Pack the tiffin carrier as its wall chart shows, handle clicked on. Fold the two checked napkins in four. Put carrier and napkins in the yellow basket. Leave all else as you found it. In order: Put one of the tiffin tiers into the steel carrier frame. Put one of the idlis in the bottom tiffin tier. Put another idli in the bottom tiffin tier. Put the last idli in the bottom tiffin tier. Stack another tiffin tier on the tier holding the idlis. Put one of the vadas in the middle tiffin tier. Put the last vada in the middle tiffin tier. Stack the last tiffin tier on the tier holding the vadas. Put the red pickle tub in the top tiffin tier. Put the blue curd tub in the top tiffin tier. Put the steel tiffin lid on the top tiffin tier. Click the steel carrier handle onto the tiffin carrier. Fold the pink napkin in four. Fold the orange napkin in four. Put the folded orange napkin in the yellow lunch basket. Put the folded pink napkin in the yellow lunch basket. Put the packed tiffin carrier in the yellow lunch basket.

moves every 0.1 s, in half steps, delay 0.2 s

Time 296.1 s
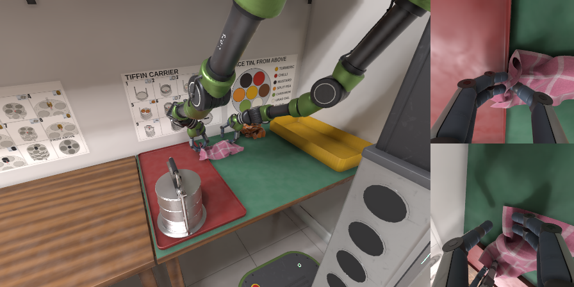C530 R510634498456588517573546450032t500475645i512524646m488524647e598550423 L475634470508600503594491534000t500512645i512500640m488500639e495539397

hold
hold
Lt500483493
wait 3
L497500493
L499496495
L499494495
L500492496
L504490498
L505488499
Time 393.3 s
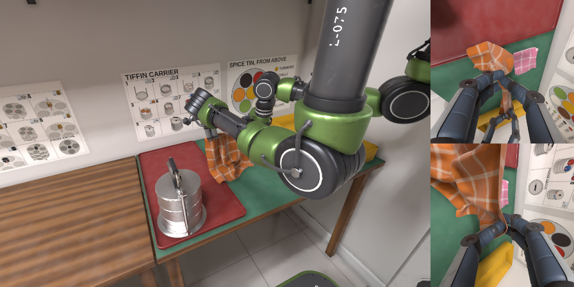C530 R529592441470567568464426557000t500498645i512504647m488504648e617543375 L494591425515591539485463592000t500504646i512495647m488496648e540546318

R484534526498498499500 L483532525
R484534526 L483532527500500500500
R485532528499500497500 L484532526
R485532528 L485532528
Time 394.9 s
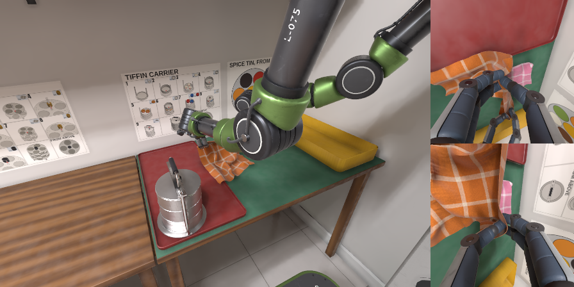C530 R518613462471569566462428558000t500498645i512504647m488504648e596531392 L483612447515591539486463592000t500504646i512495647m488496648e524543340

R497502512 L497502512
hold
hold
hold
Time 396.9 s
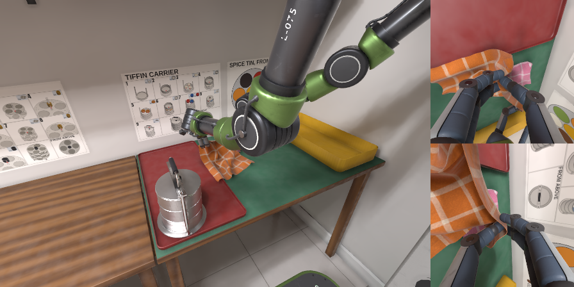C530 R511614472458561567472421554000t500498645i512504647m488504648e593527398 L485612448514591539486463592000t500504646i512495646m488496648e525543340

R526492457496496484500 L534492460500506507500
R526496457497496486500 L535496458500506507500
R526502457497496489500 L535500458499506509500
R527510456 L534508460499506509500
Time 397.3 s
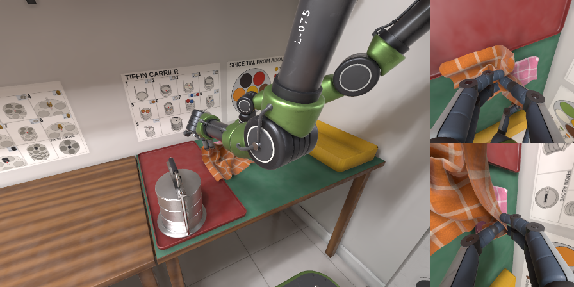C530 R515613465461566564463425555000t500498645i512504647m488505648e597531393 L491611442512591539489462592000t500504646i512495646m488496648e530545333

R527516456 L533512462499508509500
R526520457 L533516462498508508500
R525520459 L531516460496508510500
R525524459 L530518462499506509500
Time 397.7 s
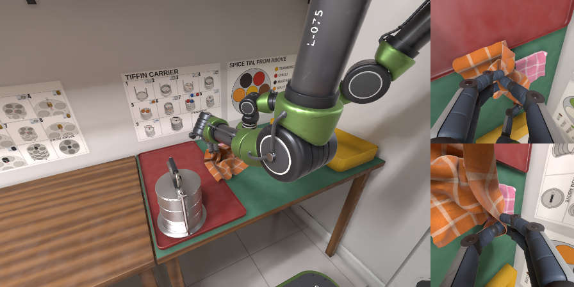C530 R519615458464569563459428556000t500498645i512504647m488505648e601535389 L496612435509592538494462592000t500504646i512495646m488496648e535545325

R524526461 L529522464499506509500
R522532464 L526528465
R519536469 L524532468
R518540471 L522536469
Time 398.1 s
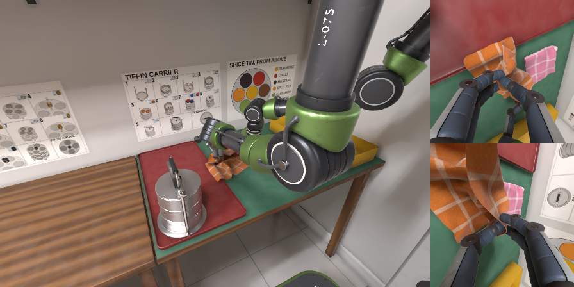C530 R523619451464569563459428556000t500498645i512504647m488505648e606538384 L501616429506593537500463593000t500504646i512495646m488496648e538546320

R516538474 L519536472
R514534478 L515530476
R510524483 L511522481
R507514488 L507512488
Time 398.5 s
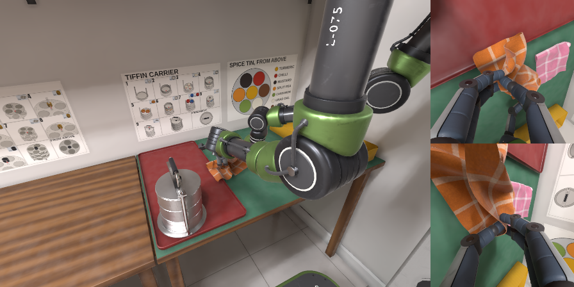C530 R526625446464569563459428556000t500498645i512504647m488505648e608539382 L504621424505593537501463593000t500504646i512495646m488495648e540546316

hold
hold
L503500499
hold
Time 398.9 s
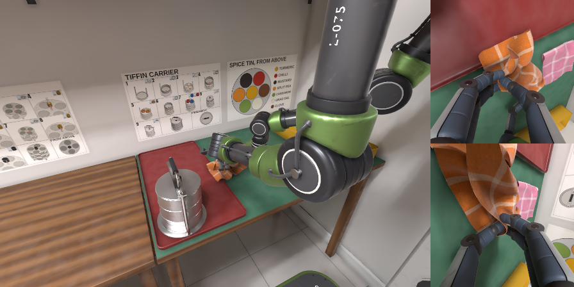C530 R527628444464569563459428556000t500498645i512504647m488505648e608539382 L505624422505593537501463593000t500504646i512495646m488495648e541545315

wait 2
R501490503 L495490504
R499480509 L490482508
R498468515 L482470517
R497462517 L478464521
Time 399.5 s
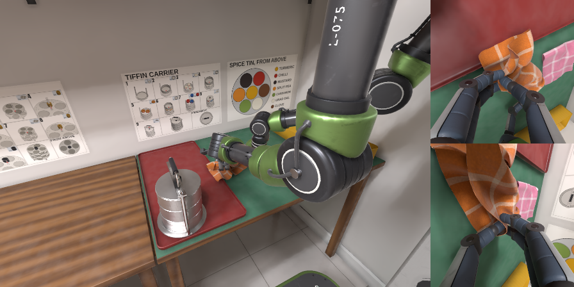C530 R527628444464569563459428556000t500498645i512504647m488505648e608539382 L505624422505593537501463593000t500504646i512495646m488495648e541545315

R497458520 L475460525
R496456521 L474458524
R496454521 L473456526
R494454522 L473458526
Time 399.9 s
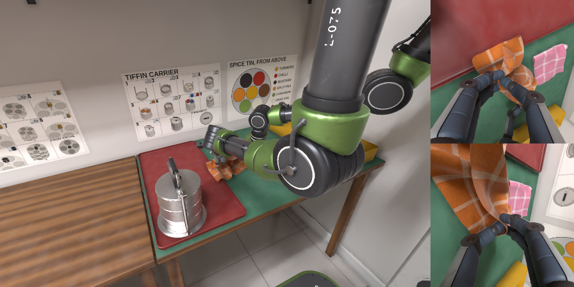C530 R526622447464569562459428556000t500498645i512504647m488505648e609539382 L501619426505593537501463593000t500504646i512495646m488495648e540546317

R492458525501502503500 L473462528499498497500
R487464529502502504500 L471464532500496496500
R483472536503504507500 L469470535501494491500
R480476540504504509500 L470474538502492489500
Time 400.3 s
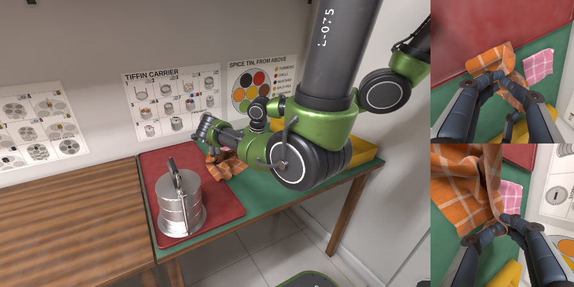C530 R525615451463569563460428556000t500498645i512504647m488505648e609539383 L496612430506593537501463593000t500504646i512495646m488496648e537546321

R478478543504504512500 L469476540503490488500
R476478544503504514500 L469478540501488487500
R477482545503504514500 L469480540501488487500
R477482545503504514500 L469482540501490487500
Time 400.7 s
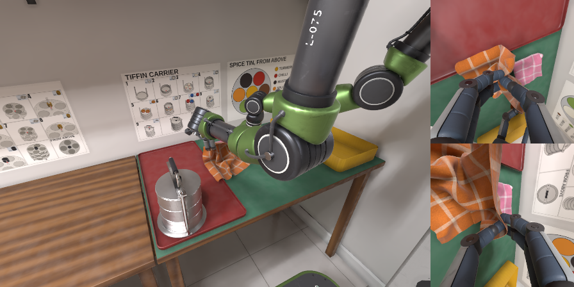C530 R521611458461566565465424555000t500498645i512504647m488504648e607538386 L491608437510592538494463593000t500504646i512495646m488496648e533545327

R479490539502504515500 L472490539
R481500535498506518500 L475500534501496494500
R483510532496506518500 L477512530
R485514528493506519500 L481516528500498500500
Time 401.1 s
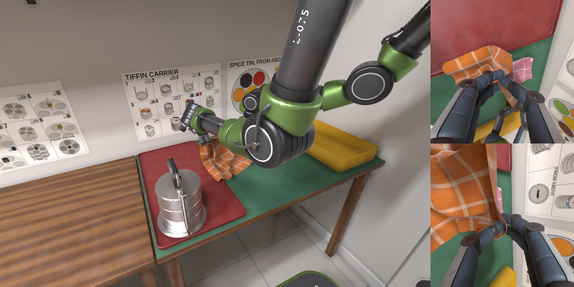C530 R517609465458561567472421555000t500498645i512504647m488504648e604535390 L486606443514591539487463592000t500504646i512495646m488496648e528544334

R485516528492506521500 L481518528
R486520527490506520500 L481520528
R486520527492506521500 L482522526
R488522523493504519500 L483526525
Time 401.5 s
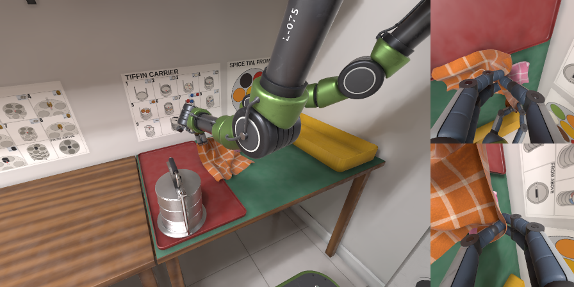C530 R513611470454559566483421559000t500498645i512504647m488504648e601533394 L482609449515591539486463592000t500504646i512495646m488496648e524543340

R492528516493504515500 L487534518
R496534510 L493540512
R501534503 L497538505
R503526499 L499530502
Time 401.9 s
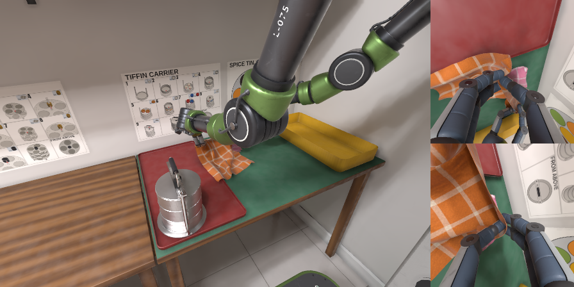C530 R511616474450557565493422563000t500499645i512505647m488504648e597528400 L479614453515591539486463592000t500504646i512495646m488496648e520540346

L500516500
R507504497
hold
hold
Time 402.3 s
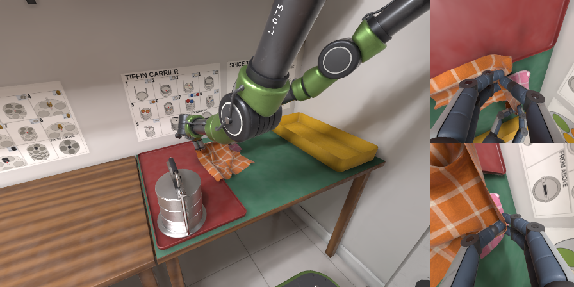C530 R511621475450557565493423563000t500499645i512505647m488504648e590521406 L479619453515591539485463592000t500504646i512495646m488496648e518539350

hold
R504496498
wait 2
R502490497502498497500 L503488495
R504480493503498495500 L506478490
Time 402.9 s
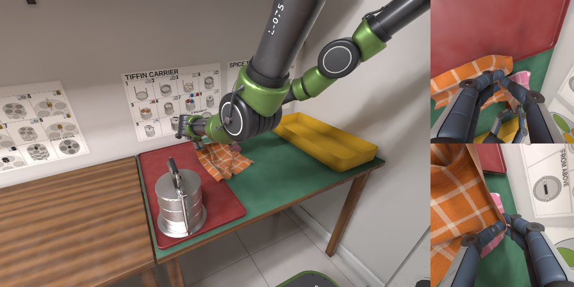C530 R511621475450557565493423563000t500499645i512505647m488504648e590521406 L479619453514591539485463592000t500504646i512495646m488496648e518539350

R506470490505496491500 L512468484
R510464487507496488500 L514462481
R513462482507496485500 L518460474
R516466477506496483500 L520464470
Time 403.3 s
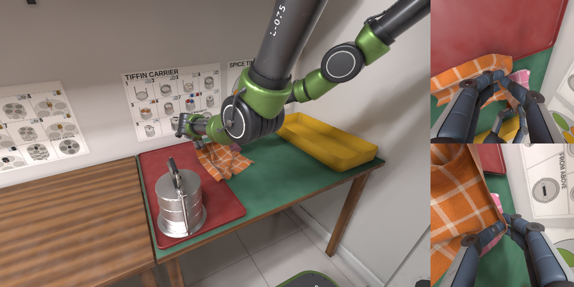C530 R511619474450558565490422562000t500499645i512505647m488504648e593525403 L479617452514591539486463592000t500504646i512495646m488496648e519540348

R518472474504496482500 L522472464
R519478469504496482500 L524476461
R521484466503494480500 L525484459499500497500
R526492462502494482500 L526492457498498496500
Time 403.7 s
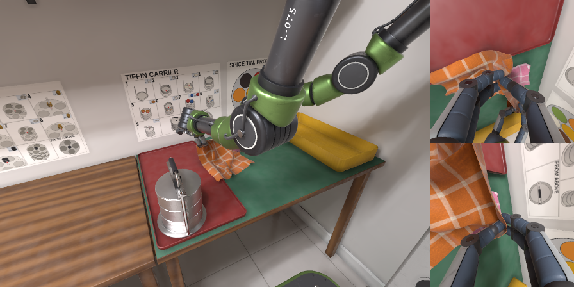C530 R513613471454560565482421559000t500499645i512504647m488504648e598531396 L482611448514591539486463592000t500504646i512495646m488496648e524542341

R527500463502494482500 L528500458495498492500
R528508461502494482500 L528506458495498492500
R527512460500494481500 L527510460494496491500
R526514462499494483500 L528514458494496491500
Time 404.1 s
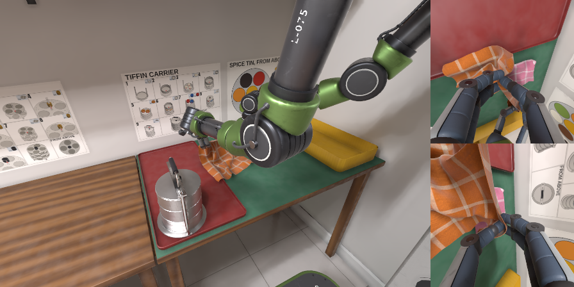C530 R516612465458564565471423557000t500499645i512504647m488504648e601534392 L486609441516591538484464592000t500504646i512495646m488496648e528544334

R526518462499494486500 L527516460492496490500
R526520465500494488500 L526520462492496490500
R528526466 L524522465491496492500
R526528469 L523526467491496492500
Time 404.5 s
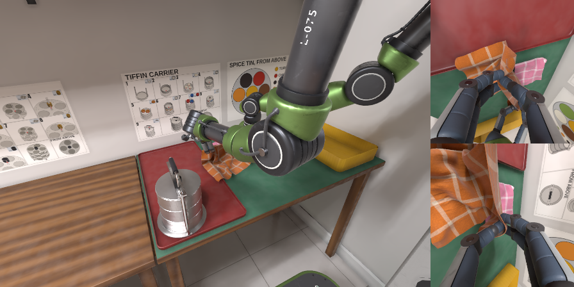C530 R520614459463568563462427556000t500499645i512504647m488505648e603536388 L491612434520592535480468593000t500504646i512495647m488496648e531545329

R526532469 L524528468488496493500
R523530470 L523528470489494491500
R523532470 L523530470490496494500
R523534470 L522532471493496496500
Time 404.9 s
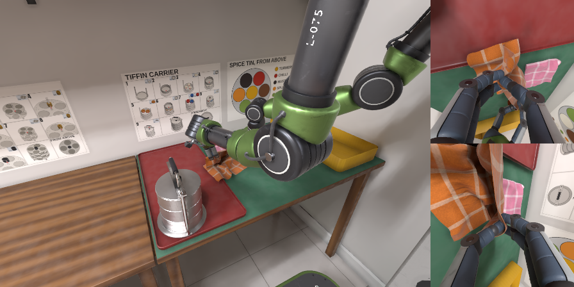C530 R524619453464569563459428556000t500499645i512504647m488504648e606538385 L495616429523592531477475594000t500504646i512495647m488496648e533545327

R522536471 L521534473495498497500
R521536473 L520532475
R517530480 L517526480
R512522484 L513520487
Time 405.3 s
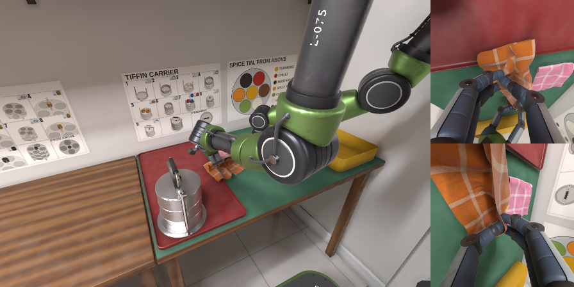C530 R528625448464569563459428556000t500499645i512504647m488505648e609539383 L498622424526593527474480594000t500504646i512495647m488496648e535546325

R508514491
hold
L504500498
hold
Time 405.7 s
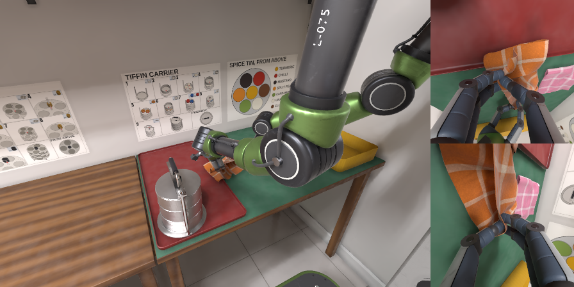C530 R530629446464569563459428556000t500499645i512504647m488505648e610540382 L500626422526593526474481595000t500504646i512495647m488496648e535546324

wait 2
R502500497 L502500497
R503504495 L506504494
R504508493 L508508491
R505510491 L509510489
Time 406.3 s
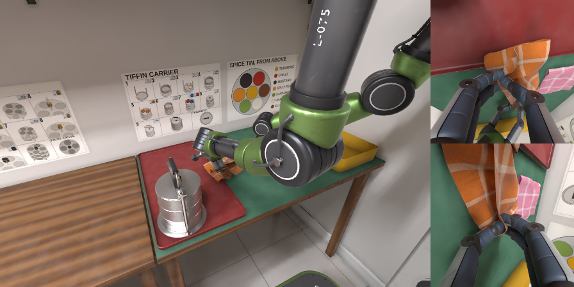C530 R530630445464569563459428556000t500499645i512504647m488505648e610540382 L501626422526593526474481595000t500504646i512495647m488496648e536546324

R505512491 L510510487
R506512490 L512510488
R506512490 L512512488
R506512490 L511512490
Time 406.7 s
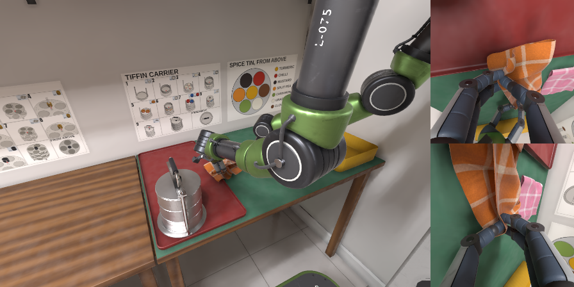C530 R530631444464569563459428556000t500499645i512504647m488504648e610540381 L502628420526593526474481595000t500504646i512495647m488496648e536546323

R505510491 L508510491
R503508495 L507506493
R502504497
hold
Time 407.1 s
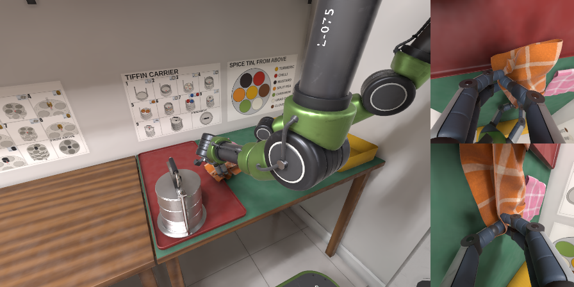C530 R531634443464569563459428556000t500499645i512504647m488504648e610540381 L503630419526593526474481595000t500504646i512495647m488496648e537546322

L504500498
hold
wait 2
R503498499
Rt500520488m500481490 Lt500477486
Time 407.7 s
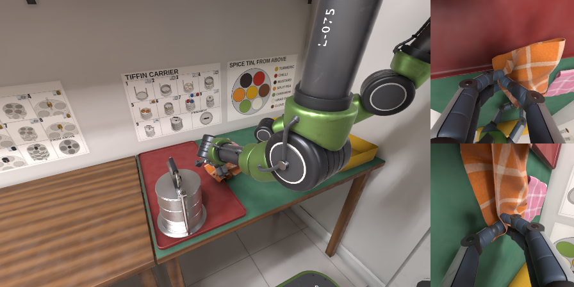C530 R531634442464569563459428556000t500499645i512504647m488504648e610540381 L504630418526593526474481595000t500504646i512495647m488496648e537546321

R504496498t500511492i500491494m500489493 L501498498t500487491i500509495m500510494
R504494498t500493498i500506498m500505497 L502496497t500505497i500494499m500494498
R502492497t500480501i500516500m500516499 L502494497t500518499i500483500m500482499
R502492497t500477502i500518501m500519500 L503492495t500520500i500481501m500480500
R503490495t500481502i500515501m500515501 L503492495i500485501
R504490493t500493500i500507500m500507500 L503492495i500494500m500493500
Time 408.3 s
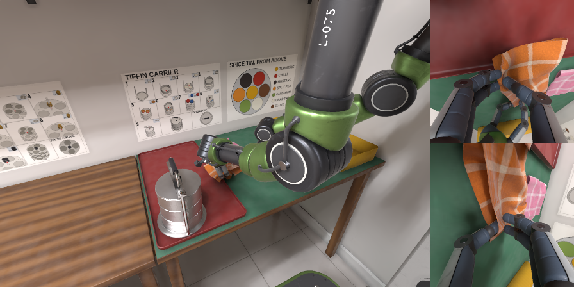C530 R532634442464569563459428556008t500488644i512513646m488513646e610540381 L504630418526593526474481595010t500514644i512487646m488487646e537546321

R504490493t500499500i500502500m500502500 L504494493t500502500i500498500
R507490493m500499500 L502494492
R510494492i500499500m500499500 L503496488
R512494488 L504498486
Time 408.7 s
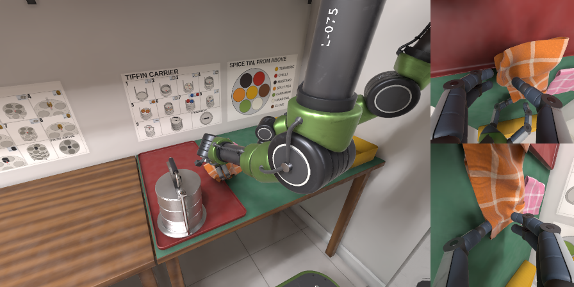C530 R532632441464569563459428556029t500476645i512523646m488523646e612541380 L504629417526593526474481595031t500525645i512477646m488477646e538546320

R516496486 L506498483
R518498483 L505498480
R519498481 L506498478
R521496478 L507496476
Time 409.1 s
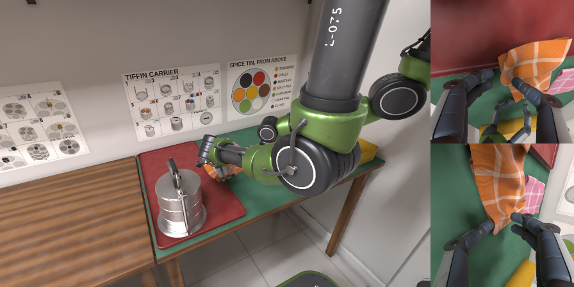C530 R534631440464569563459428556028t500477645i512522646m488522647e614542378 L504629415526593526474481595031t500525645i512477646m488477646e539546318

R520492479 L507494476
R522490479 L508490475
R521484480 L509486477
R520480482 L507482481
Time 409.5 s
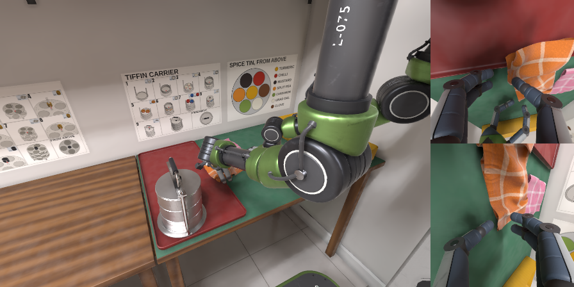C530 R537631436464569563459428556028t500477645i512522646m488522647e619543376 L505628411526593526474481595031t500525645i512477646m488477646e541545315

R513482487 L506484487
L504490493
hold
hold
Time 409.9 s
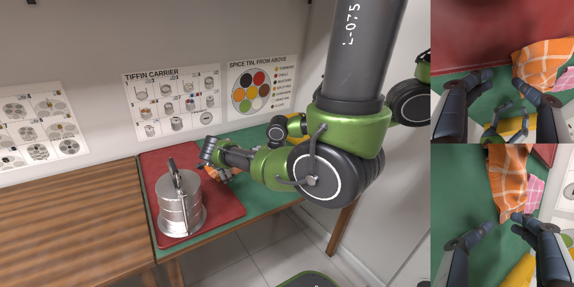C530 R540628434464569563459428556028t500477645i512522646m488522647e624544373 L506626408526593526474480595031t500525645i512477646m488477646e544545312

hold
hold
R500494504495504504500t500504500i500496500m500496500 L499494502501506503500t500505500i500495500m500495500
R499488509492508509500t500505500i500495500m500495500 L496488507500514507500t500510500i500489500m500489500
